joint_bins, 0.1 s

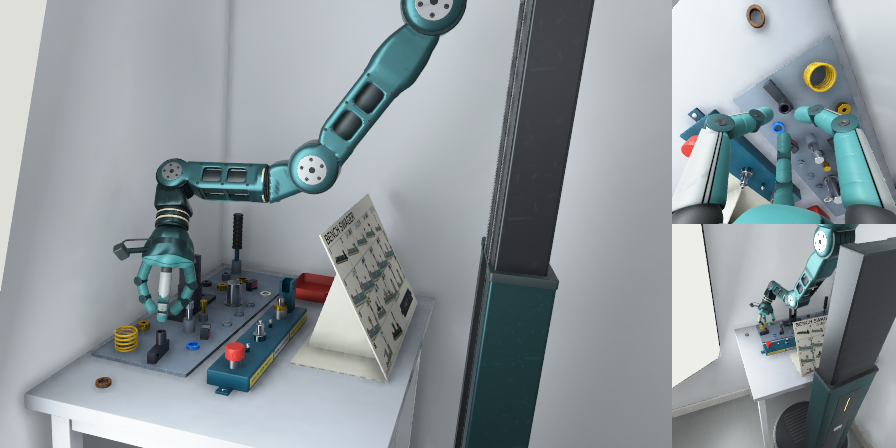R joints -4 26 61 39 -95 71, 511 103 101, 9 2 -100, 37 -93 1, 30, tips 0 -23 152, 20 12 152, -20 12 153. Torso joints 840. Base. Camera 43 1100 563, 15 -96 -25, -98 -17 8

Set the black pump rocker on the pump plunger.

128 130 122 128 131 128 53 128 128 128 128 128 128 128 128 128 128 128 128 128
